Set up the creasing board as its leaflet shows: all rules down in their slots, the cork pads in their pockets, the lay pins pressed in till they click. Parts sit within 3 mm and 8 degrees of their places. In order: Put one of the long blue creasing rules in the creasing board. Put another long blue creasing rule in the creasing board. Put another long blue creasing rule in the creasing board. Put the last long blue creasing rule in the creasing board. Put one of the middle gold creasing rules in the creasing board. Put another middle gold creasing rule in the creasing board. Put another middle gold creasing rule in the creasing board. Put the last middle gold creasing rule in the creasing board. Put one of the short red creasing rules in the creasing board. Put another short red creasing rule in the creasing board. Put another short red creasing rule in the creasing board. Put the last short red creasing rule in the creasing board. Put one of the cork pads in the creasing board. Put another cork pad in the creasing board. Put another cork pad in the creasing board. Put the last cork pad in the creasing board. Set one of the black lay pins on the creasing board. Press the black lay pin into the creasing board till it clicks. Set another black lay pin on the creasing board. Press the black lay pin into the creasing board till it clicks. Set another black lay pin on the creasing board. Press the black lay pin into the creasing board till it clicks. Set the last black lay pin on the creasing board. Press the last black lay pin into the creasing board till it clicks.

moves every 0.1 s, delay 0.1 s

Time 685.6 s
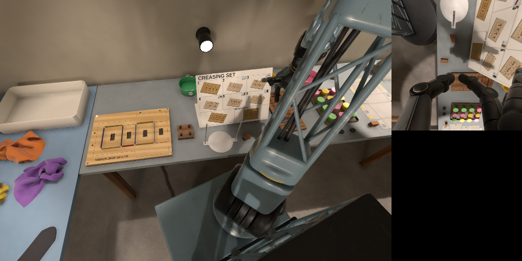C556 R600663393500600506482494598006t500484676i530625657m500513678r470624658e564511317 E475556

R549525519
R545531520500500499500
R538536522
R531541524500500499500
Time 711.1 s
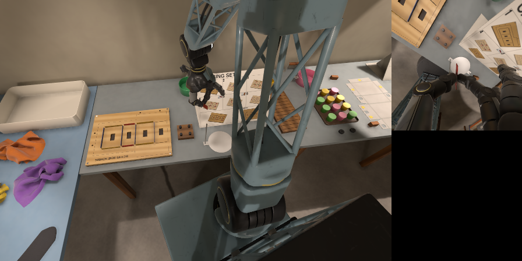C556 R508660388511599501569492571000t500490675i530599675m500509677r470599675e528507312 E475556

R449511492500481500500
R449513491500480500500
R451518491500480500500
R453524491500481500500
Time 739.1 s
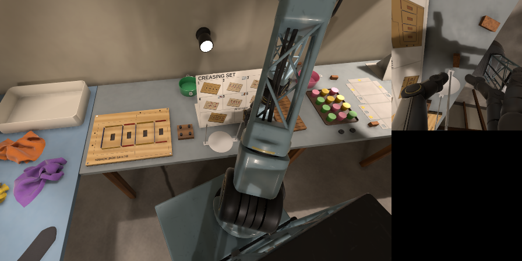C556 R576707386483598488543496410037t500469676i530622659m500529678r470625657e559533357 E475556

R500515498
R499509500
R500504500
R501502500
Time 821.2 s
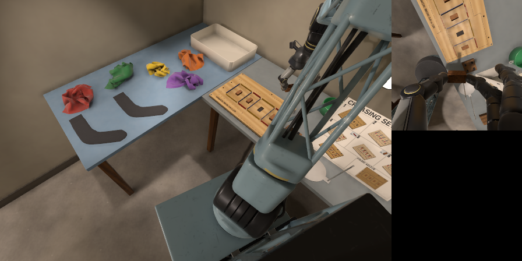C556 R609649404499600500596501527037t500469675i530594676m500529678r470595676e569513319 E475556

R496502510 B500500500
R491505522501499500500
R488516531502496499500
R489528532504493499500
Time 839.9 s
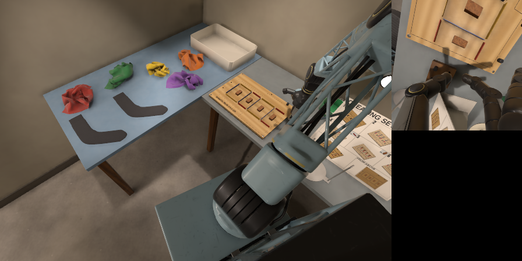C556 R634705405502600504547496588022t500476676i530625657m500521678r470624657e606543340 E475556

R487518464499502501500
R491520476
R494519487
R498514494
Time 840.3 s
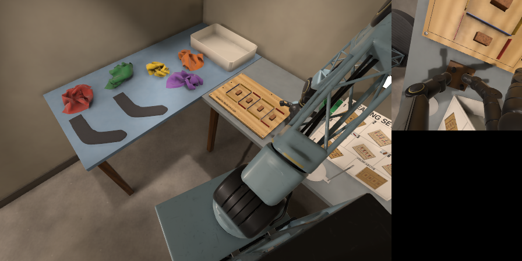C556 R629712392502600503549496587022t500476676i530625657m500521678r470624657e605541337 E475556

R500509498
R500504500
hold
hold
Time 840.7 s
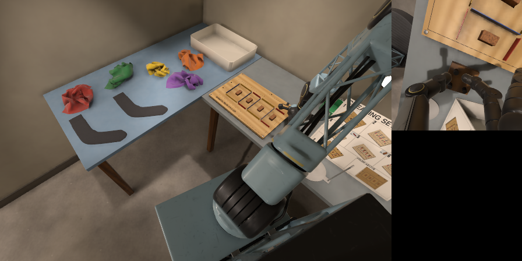C556 R629715391501600503549497587022t500476676i530625657m500521678r470624657e606543339 E475556

hold
R500508500
R500516500
R500520500
R500516500
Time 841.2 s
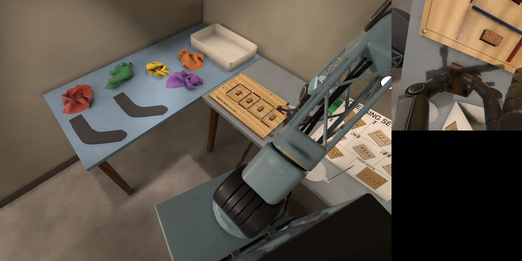C556 R629719391501600503549497587022t500476676i530625657m500521678r470624657e607546341 E475556

R499509500
hold
hold
Rt500502500m500499501
Rt500505500m500496500
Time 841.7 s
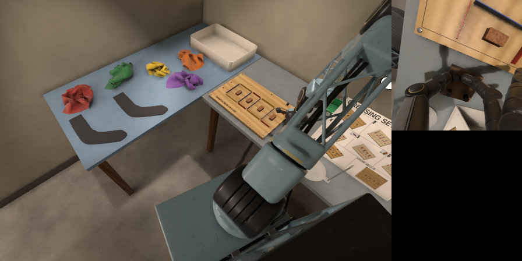C556 R629722391502600503549497587021t500476676i530625657m500521678r470624657e608548344 E475556

hold
Rt500501500m500495500
Rm500495500
hold
Rm500495500
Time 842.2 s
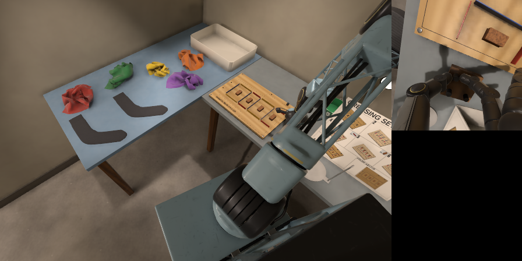C556 R629722391502600503549497587015t500477676i530625657m500516678r470624657e608548344 E475556

Rm500495500
Rm500495500
Rm500495500
Rt500504499m500497499
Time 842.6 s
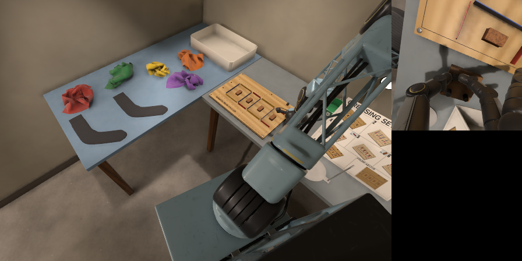C556 R629722391502600503549497587013t500477676i530625657m500513678r470624657e608548344 E475556

Rt500508497i500497503m500492496r500495504
Rt500511496i500492506m500487494r500493506
Ri500491508r500493506
R500500500i500492506r500492506
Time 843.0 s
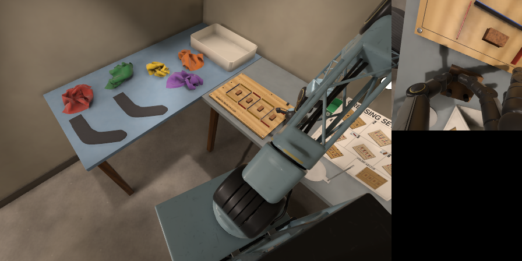C556 R629722391502600503549497587010t500478676i530619661m500512677r470620661e608548344 E475556

R500494500i500492506r500492506
R500487500i500492506r500492506
R500480499i500492505r500492505
R500478499i500492505r500492505
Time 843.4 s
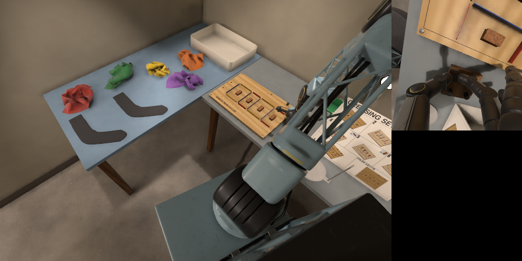C556 R629719391502600503549497587010t500478676i530611668m500511677r470611668e607547343 E475556

R500484500r500492505
Ri500494503r500492505
hold
Ri500495502r500497502
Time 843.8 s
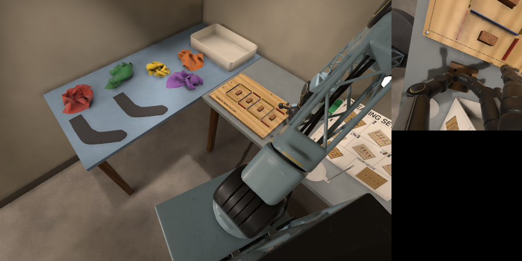C556 R629714391502600503549497587009t500479676i530602673m500512677r470602674e605542339 E475556

R500498501i500495502r500499500
R500490505i500495502
R500481513e496492493
R500477526i500497501r500498501e495495498
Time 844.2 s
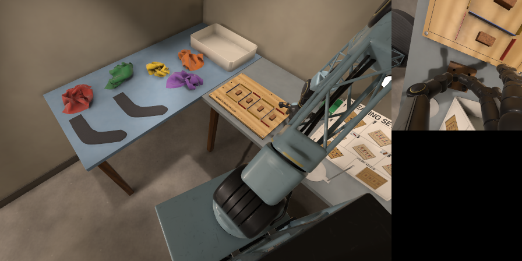C556 R629712392502600503549497587009t500479676i530597675m500512677r470599675e605542339 E475556

R500480537e495501506
R500486548499500500500r500497501e497509516
R500493552e499516522
R500498554499500501500e499520526
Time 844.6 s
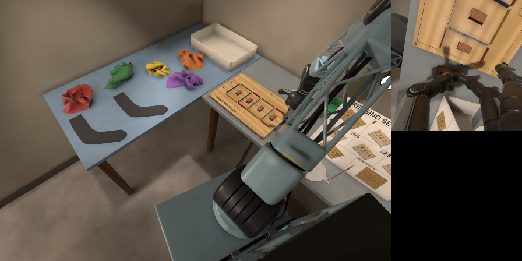C556 R629704409501600502549498587009t500479676i530594676m500512677r470596676e603542340 E475556

R500500555r500498500e499523528
R499499555e499524528
R499500554500500500500e499526527
R500500554499500500500
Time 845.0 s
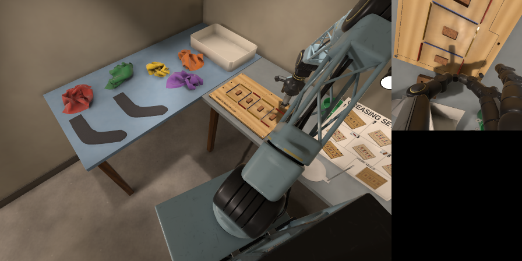C556 R629704431500600501549499587009t500479675i530594676m500512677r470594676e603551351 E475556

R500501554
R500503554500500500500
R500508551
R501516545500500500500
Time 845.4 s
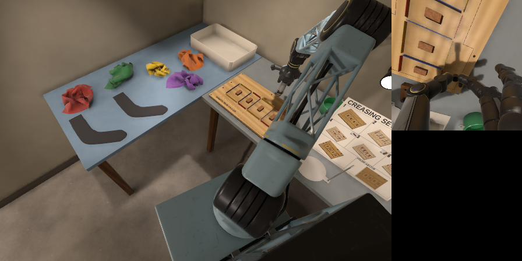C556 R629705453499600499550501587009t500479675i530594676m500512677r470594676e602564364 E475556

R500523537
R500524525
R500520514
R500514505
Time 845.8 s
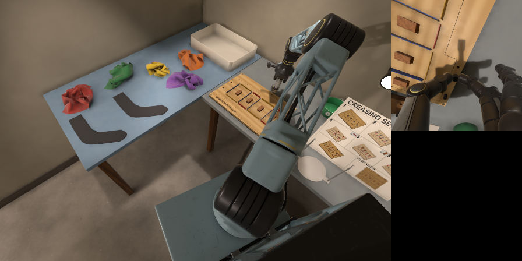C556 R629714466499600498549502587009t500479675i530594676m500512677r470594676e600580374 E475556

R500510501
R500506500
R500503500
R500502500e504502498
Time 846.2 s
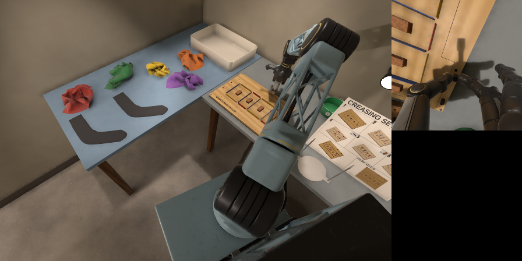C556 R628717467499600499549501587009t500479675i530594676m500512677r470594676e600584376 E475556

hold
hold
hold
R496503502t500510496i500501500m500485493r500501500
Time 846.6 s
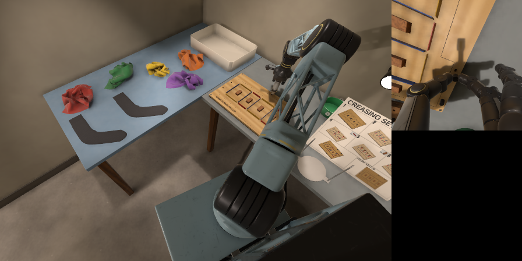C556 R629718468500600499549501587009t500479675i530594676m500512677r470594676e601585376 E475556

R495506503t500513495m500481491
R496507503t500514495m500480491
R499505501
R501503499i500499500
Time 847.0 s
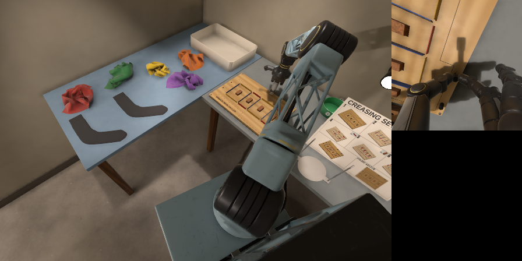C556 R627720468500600499549501587008t500480675i530595676m500512677r470595676e600586377 E475556

R502503499m500479490
R501503499
R501504499
R500505499
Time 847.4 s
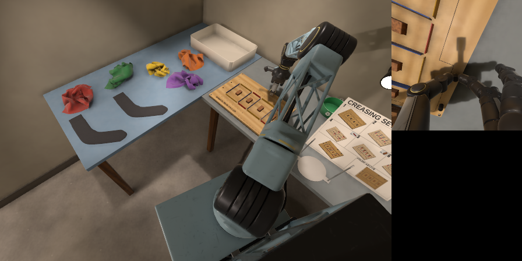C556 R628721468499600499549501587008t500480675i530594676m500512677r470595676e601587377 E475556

R500507500
R500506500
hold
hold
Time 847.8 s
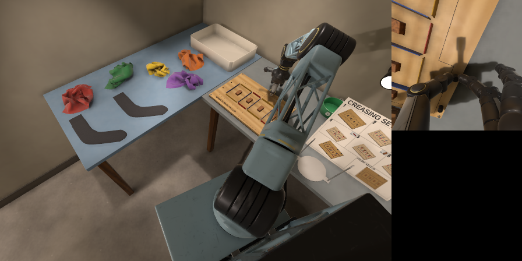C556 R628722468500600499549501587008t500480675i530594676m500512677r470595676e601588377 E475556

R500507500t500519492i500501500m500470484
R500509500t500521491m500467481
R500510499
R500511499
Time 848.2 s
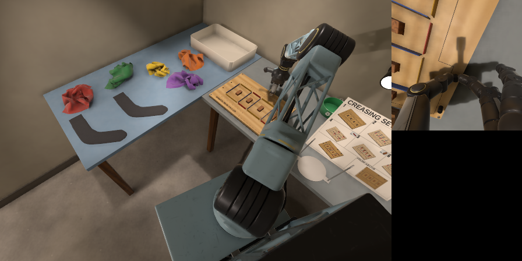C556 R628723469500600499549501587007t500481675i530595676m500512677r470595676e601589378 E475556

Rt500521491i500499500
R500509500t500516493m500475487
R500506500t500505498i500501500m500491496
R500503499t500499500i500501500m500500501
Rm500501500
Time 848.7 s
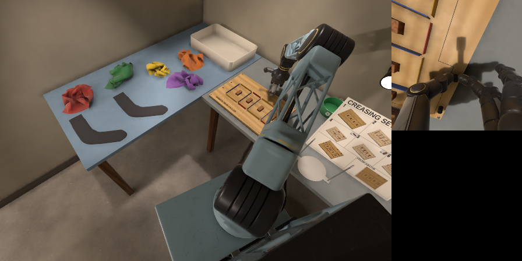C556 R628723469499600499549501587008t500481674i530595676m500512677r470595676e601589378 E475556

R500502499t500499500
R500496500m500501500
R500490500t500497500m500503500
R501484502t500497500m500503500
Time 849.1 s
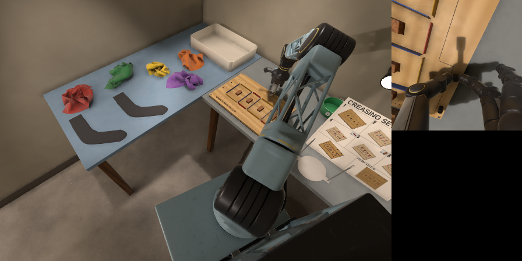C556 R628723468500600499549501587012t500479675i530596676m500514677r470595676e601588377 E475556

R503484504t500497500
R506490509i500514492m500505500r500514493
R507497511t500499501i500519489m500505501r500517491
R505503509t500500501i500520488r500517490
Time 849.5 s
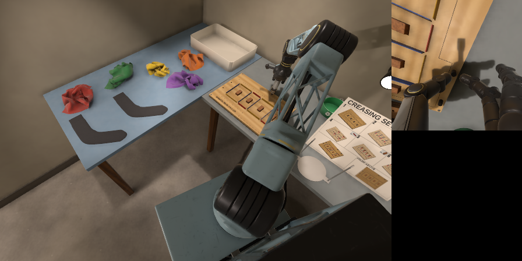C556 R629717470500600499549501587018t500476675i530597675m500517677r470597675e600586377 E475556

R503506505t500501501i500517488r500516489
R501508501i500511491r500514490
R500508500i500508494r500510492
R500509500500500500500
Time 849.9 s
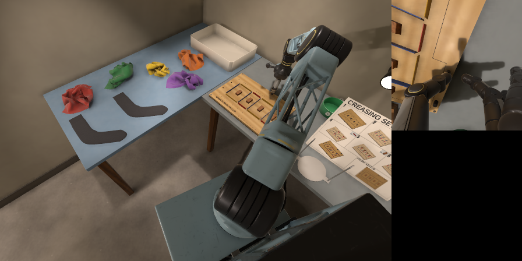C556 R630719473499600499549501587022t500476676i530620661m500521678r470619662e600590378 E475556

R501510500r500502498
R501509500r500505496
hold
R500509500r500503497
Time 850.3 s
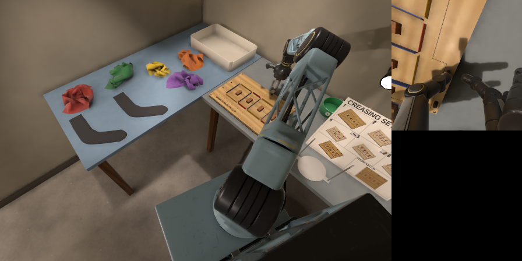C556 R631719473499600498549502587022t500476675i530624657m500521678r470622660e601592379 E475556

hold
Rt500501501
R501505500
R501500500t500501501
R501495500
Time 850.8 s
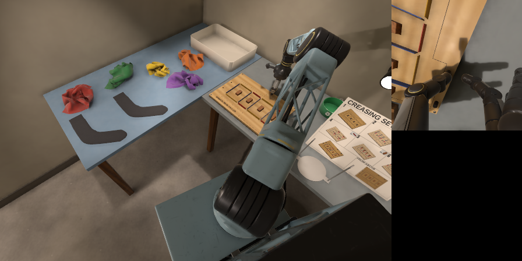C556 R630719473499600498549503587022t500476676i530624657m500521678r470624657e600592379 E475556

R501488499
R501479494
R502473487500498500500
R504472473500496500500e508463478
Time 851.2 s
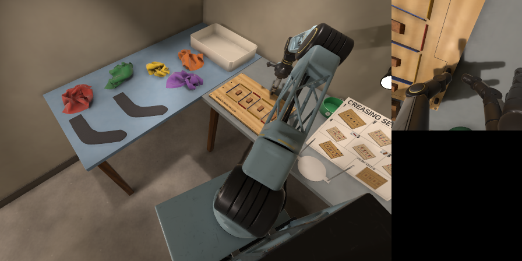C556 R631715472499600499549502587021t500477676i530624657m500521678r470625657e600587377 E475556

R507473461501493500500t500499500e512456470
R510481450501492500500e514456465
R510490445500491500500e514461464
R510498443500490500500e514467465
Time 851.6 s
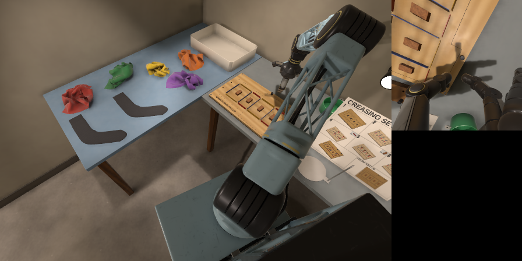C556 R634705457500600500542500591022t500476676i530624657m500521678r470625657e604570366 E475556

R511499443500489500500e514470464
R511499442500489500500e514474464
R511499442500489500500
R510500442501490500500
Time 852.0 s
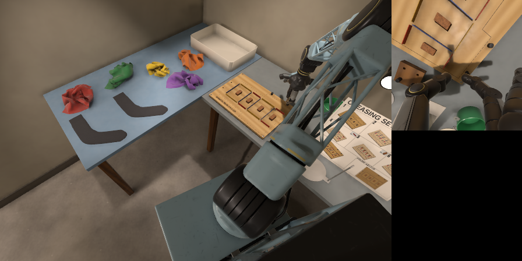C556 R638704434501600501528499596022t500476676i530624657m500521678r470625657e610557351 E475556

R511500443501490500500
R511502443500490501500
R511505444500490501500
R510511448500491500500e515493470
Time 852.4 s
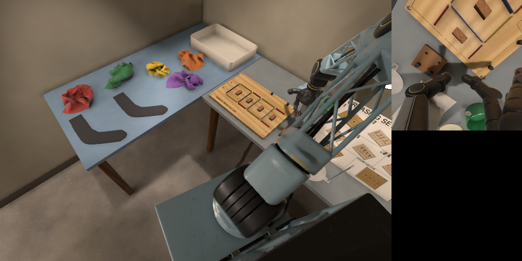C556 R642704410501600503513497599022t500476676i530624657m500521678r470625657e614548337 E475556

R508517455500493500500
R506521469500496500500
R504521482
R500516493
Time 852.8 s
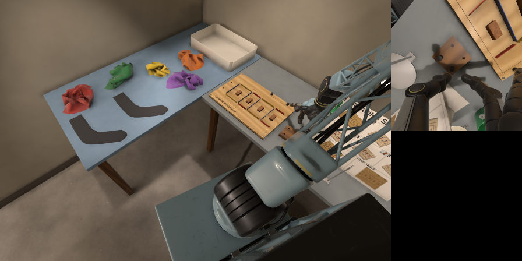C556 R646711392500600504502496600022t500476676i530624657m500521678r470625657e620547327 E475556

R500509498
R500504500
hold
R500501500
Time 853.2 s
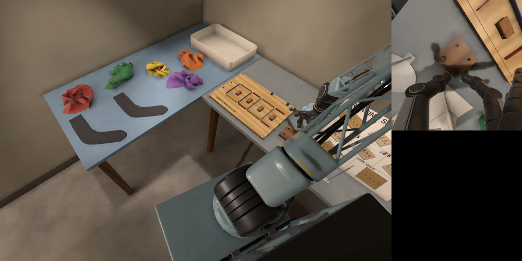C556 R646715390500600504502496600022t500476676i530624657m500521678r470625657e621550328 E475556

hold
R500500500
hold
R500501500
R500508500
R499515500
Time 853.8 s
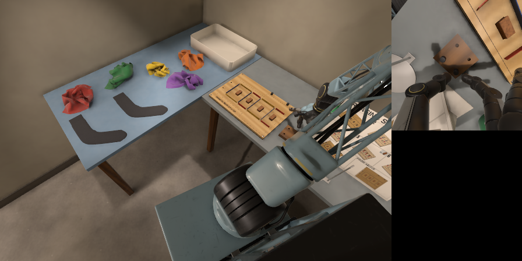C556 R646716390500600504503496600022t500476676i530624657m500521678r470625657e621550328 E475556

R499517500
R500514500
R500508500
hold
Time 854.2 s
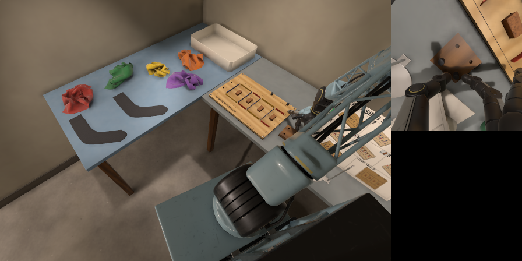C556 R646722390500600504503496600022t500476676i530624657m500521678r470625657e623554331 E475556

R499502500t500502500m500498500
Rt500506500m500495500
hold
Rm500495500
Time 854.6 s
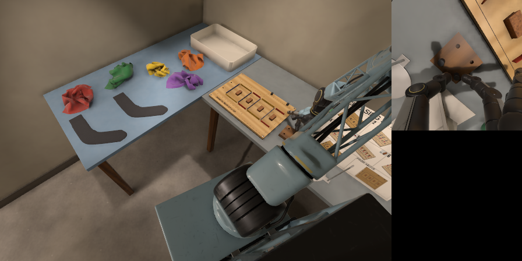C556 R646722390500600503503497600019t500477676i530624657m500520678r470625657e623554332 E475556

Rt500506500m500495500
Rt500506500m500494500
Rt500502499m500497499
Rt500505497i500497502m500492496r500497503
